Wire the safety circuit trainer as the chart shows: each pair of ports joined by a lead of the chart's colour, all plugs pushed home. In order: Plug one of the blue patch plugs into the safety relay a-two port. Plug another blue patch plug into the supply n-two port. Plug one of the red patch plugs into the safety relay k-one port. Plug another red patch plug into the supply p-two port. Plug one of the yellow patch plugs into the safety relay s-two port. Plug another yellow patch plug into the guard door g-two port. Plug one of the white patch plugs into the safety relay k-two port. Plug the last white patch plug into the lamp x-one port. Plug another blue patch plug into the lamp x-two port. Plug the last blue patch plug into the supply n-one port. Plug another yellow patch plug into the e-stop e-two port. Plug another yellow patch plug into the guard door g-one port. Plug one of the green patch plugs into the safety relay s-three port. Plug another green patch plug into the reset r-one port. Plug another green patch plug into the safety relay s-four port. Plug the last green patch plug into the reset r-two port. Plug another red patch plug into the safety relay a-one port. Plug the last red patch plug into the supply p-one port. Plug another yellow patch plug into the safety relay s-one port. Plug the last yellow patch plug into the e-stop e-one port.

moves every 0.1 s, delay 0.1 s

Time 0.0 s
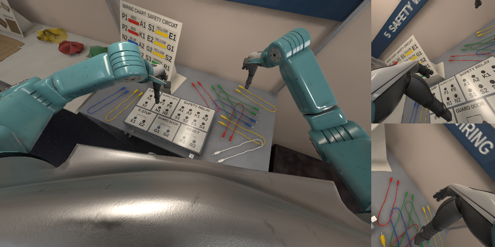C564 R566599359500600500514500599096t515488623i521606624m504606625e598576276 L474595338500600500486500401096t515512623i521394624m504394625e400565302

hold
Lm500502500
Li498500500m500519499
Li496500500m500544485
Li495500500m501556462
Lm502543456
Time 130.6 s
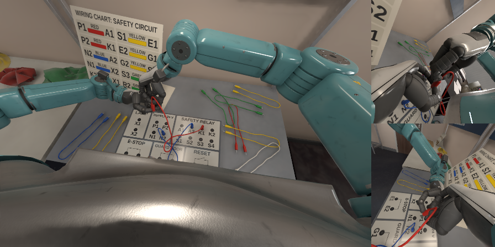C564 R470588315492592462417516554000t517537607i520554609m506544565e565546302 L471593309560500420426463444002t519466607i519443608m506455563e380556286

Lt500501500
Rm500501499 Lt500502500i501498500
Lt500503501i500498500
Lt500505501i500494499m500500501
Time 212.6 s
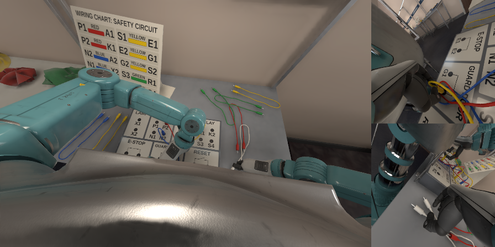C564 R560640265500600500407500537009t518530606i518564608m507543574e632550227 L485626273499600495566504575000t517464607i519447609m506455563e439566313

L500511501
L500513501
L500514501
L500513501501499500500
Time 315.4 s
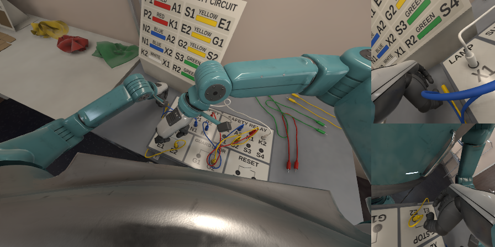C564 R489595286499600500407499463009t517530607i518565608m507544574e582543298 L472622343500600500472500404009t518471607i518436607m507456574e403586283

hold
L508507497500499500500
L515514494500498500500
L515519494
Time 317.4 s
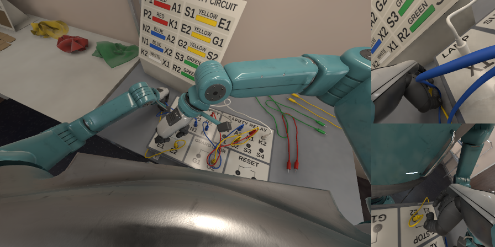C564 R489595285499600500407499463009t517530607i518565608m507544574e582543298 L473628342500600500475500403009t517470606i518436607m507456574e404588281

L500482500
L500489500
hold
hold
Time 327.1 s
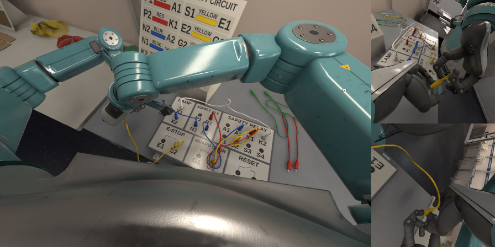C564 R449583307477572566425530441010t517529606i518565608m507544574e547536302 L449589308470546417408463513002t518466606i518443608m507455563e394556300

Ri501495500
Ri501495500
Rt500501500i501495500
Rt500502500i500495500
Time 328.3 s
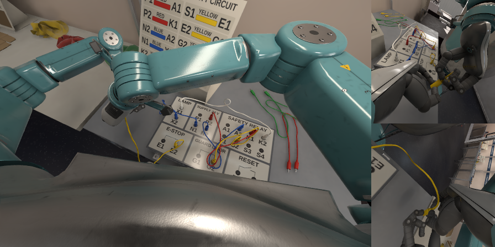C564 R449583307477572566425530441000t518536606i520553608m507544572e547536302 L449589308470546417408463513002t518465606i518443608m507455563e394556300

Rt500506497m500500497
Ri501493496m500500497
Rm500500497
Rt501507497m500500497
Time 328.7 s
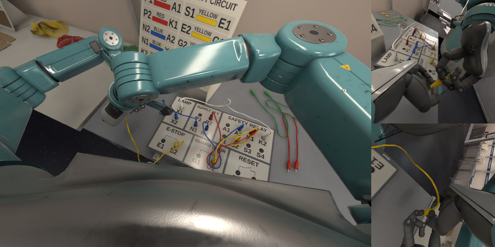C564 R449583307477572566425530441000t518536606i520553608m507544568e547536302 L449589308470546417408463513002t518465606i518443608m507455563e394556300

Rm500500497 Lt501495498i501505498
Ri500492495m500500497 Lt500498499i500502499
Rt501507496 Lt500501500i500499500
Rt501508496m500501498 Lt500502500
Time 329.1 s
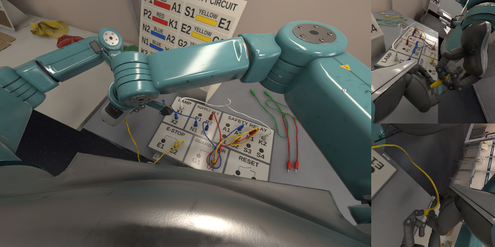C564 R449583307477572566425530441000t518536606i520553608m507544565e547536302 L449589308470546417408463513002t518466606i518443608m507455563e394556300

Lt500503500i500498499
Lt500503501i500498500
Ri502491495 Lt500505500i499494500m500500502
Lt500503500i499495500m500501506
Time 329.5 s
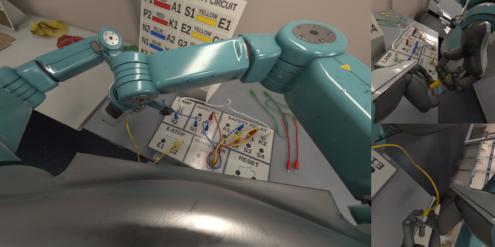C564 R450583307477572566425530441000t518536606i519553608m507545563e547536302 L449589308469546417408463513006t518468606i518440608m507455563e394556300

Lt500501500
Li500499500m500500506
L500499501t500499500m499500506
Rt501509495 L502497505
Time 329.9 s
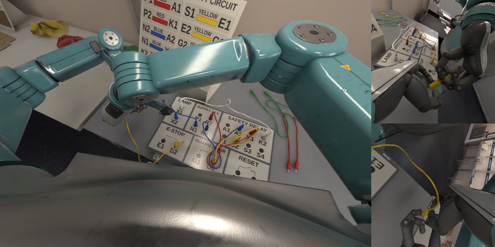C564 R450583307477572566425530441000t518536607i520553609m507545563e547536302 L449589308470546417408463513010t518471606i518436608m507456569e394556300

Ri500490494 L504494510
Rt501510495 L504492517501499499500
R501499500 L501490523503498498500m500500501e509490510
R505495497498497500500 L498491523506495497500e501485506
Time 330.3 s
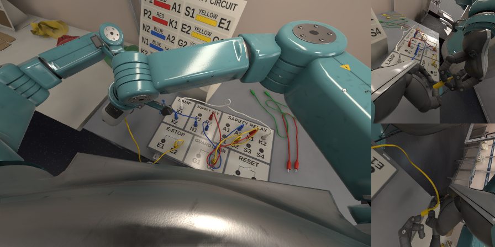C564 R449583307477572566425530441000t517536607i523553609m507545563e547536302 L450587312470547417408463512010t517471606i518435608m506456573e397555302

R511492494496494499500 L495494520508493496500e493487499
R520492491493491498500t502507496i497493495 L493496519510491496500
R526493489492488498500t502506497i497494496 L492496519511491496500
R529496487491487497500 L491496518511490496500
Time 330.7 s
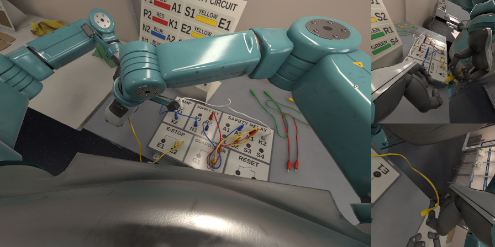C564 R454581304473575560430528434000t517536607i522553609m507545563e552534302 L449584321481557420405467499010t518470606i518435608m506457574e395550303

R530499485491487496500t501507496i500492495 L489497517511490496500
R530500485492487496500t501508496i501491495 L488498517511490497500
R530502486492487495500t501510495i502491494 L488498517511490497500
R530503486491486494500i502490494 L487498517511490498500
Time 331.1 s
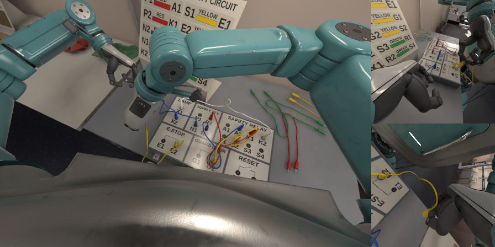C564 R466580298467583545446522419000t517536607i519553609m507545563e564536302 L445584329496570429405474480010t518470606i518435608m506457574e390548299

R530504486492486494500t501512494i502489493 L486499516512490499500
R530505485492486494500 L486500516512489499500
R530507485492486493500t502512494 L486499516512488499500
R530508486493485492500e510503498 L486499516512488500500
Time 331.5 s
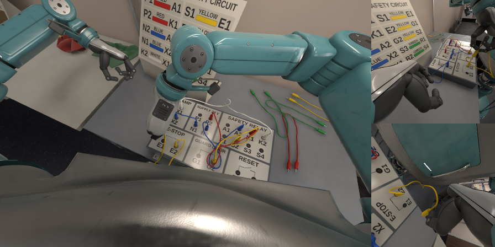C564 R478581292466589530462517409000t517536607i520553609m507545563e571539301 L440583336506580440409480465010t518470606i518435608m506457574e384546294

R530509486494485492500e508502498 L485500516512488501500
R530511485494485491500e506503498 L485500516513488502500
R529513485494485491500 L484500515513488503500
R528514486495485491500 L484501515512487503500
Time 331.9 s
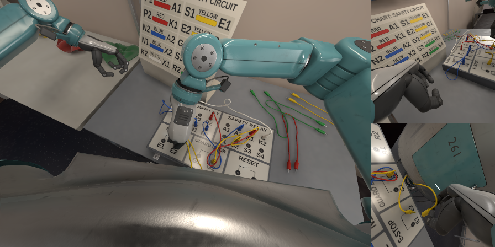C564 R492586284472595513487509401000t517536607i520553609m507545563e575541300 L434584345515590460418489444010t518470606i518435608m506457574e378544287

R527517487495485491500 L484501515512487504500
R525521488496484490500 L484501515512487504500
R523524489497484490500 L484501515512487504500
R516524492498486491500 L484501514509490504500
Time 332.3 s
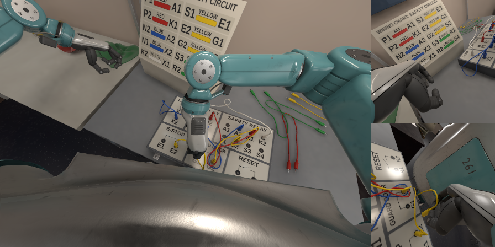C564 R504593278483599501511503401000t517536607i520553609m507545563e576545299 L427584352516597480431496428010t518470606i518435608m506457574e373542280

R510522495498489493500e489507501 L487501511505495502500
R506517497499494496500e493504501 L492501507502498501500
R503513498 L496501504
R501508499 L499500501
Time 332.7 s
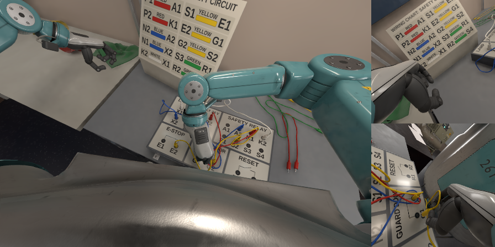C564 R510602275493600496527498404000t517536607i520553609m507545563e572548300 L422585357514599490438500422010t518470606i518435608m506457574e372541278

hold
hold
hold
R500503500498500499500
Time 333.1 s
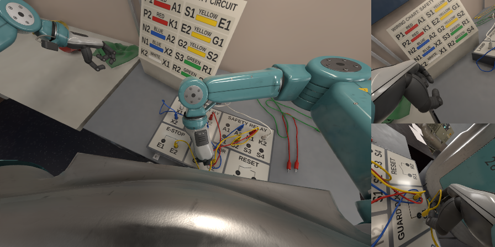C564 R510604275493600496527498404000t517536607i520553609m507545563e572549299 L421585357513599490438500422010t518470606i518435608m506457574e372541278

R499505500497500498500
R499506500
R499505500
R500504500
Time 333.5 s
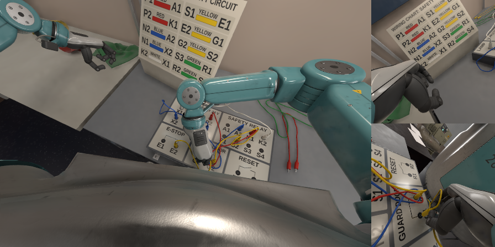C564 R510606275495600493527495404000t517536607i520553609m507545563e571550299 L421585357513599490438500422010t518470606i518435608m506457574e372541278

R500504500
R500503500
R500502500
hold
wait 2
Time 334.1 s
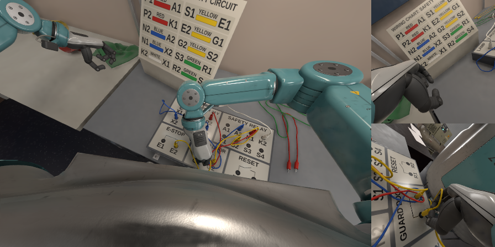C564 R510608275495600494527495404000t517536607i520553609m507545563e571551299 L421585357513599490438500422010t518470606i518435608m506457574e372541278

R500502500
R500503500
R500504500
hold
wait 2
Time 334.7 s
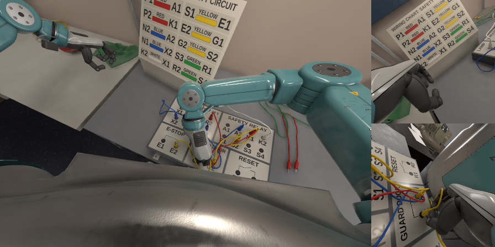C564 R510608275495600494527495404000t517536607i520553609m507545563e571551299 L421585357513599490438500422010t518470606i518435608m506457574e372541278

R499502500502500498500t502513493i502487491
R499503501503499496500t502515491i502485489
R500506501503499496500i503485489
R500509501502500497500
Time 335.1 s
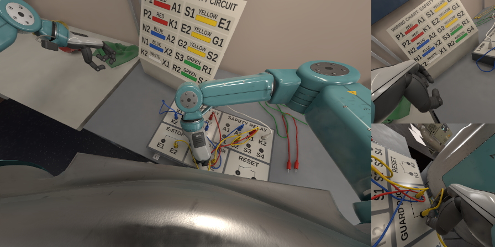C564 R510609275498600496527496404000t517536607i519553609m507545563e569551299 L421585357513599490438500422010t518470606i518435608m506457574e372541278

R500511501t503516491
R501513501
R501515501
R501513501
